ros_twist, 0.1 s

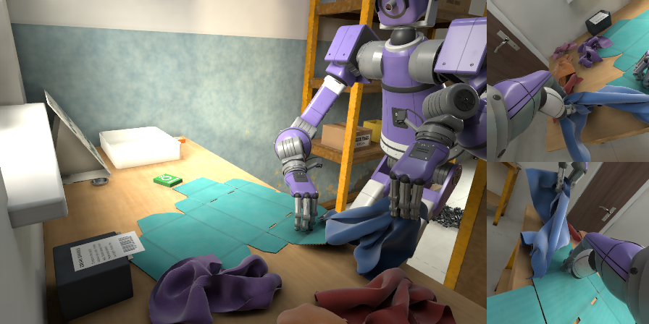R 524 89 755, 17 30 -94, 45 82 35, 0, tips 14 52 120, 22 46 124, 3 52 125, -13 51 122. L 485 284 877, -1 0 -100, -99 -15 1, 0, tips 20 -41 124, 19 -55 127, 3 -46 125, -13 -47 122. Base. Camera 1036 560 1155, -53 -78 -33, -83 55 2

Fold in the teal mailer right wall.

right_twist: {linear: {x: 0.000, y: 0.000, z: 0.000}, angular: {x: 0.00, y: 0.00, z: 0.00}}
right_gripper: {position: 0.000}
right_thumb: {thumb_x: 0.000, thumb_y: 0.000, thumb_z: 0.000}
right_index: {index_x: 0.000, index_y: 0.000, index_z: 0.000}
right_middle: {middle_x: 0.000, middle_y: 0.000, middle_z: 0.000}
right_ring: {ring_x: 0.000, ring_y: 0.000, ring_z: 0.000}
left_twist: {linear: {x: -0.005, y: 0.021, z: 0.015}, angular: {x: 0.00, y: 0.00, z: 0.00}}
left_gripper: {position: 0.000}
left_thumb: {thumb_x: 0.000, thumb_y: 0.000, thumb_z: 0.000}
left_index: {index_x: 0.000, index_y: 0.000, index_z: 0.000}
left_middle: {middle_x: 0.000, middle_y: 0.000, middle_z: 0.000}
left_ring: {ring_x: 0.000, ring_y: 0.000, ring_z: 0.000}
cmd_vel: {linear: {x: 0.000, y: 0.000}, angular: {z: 0.00}}
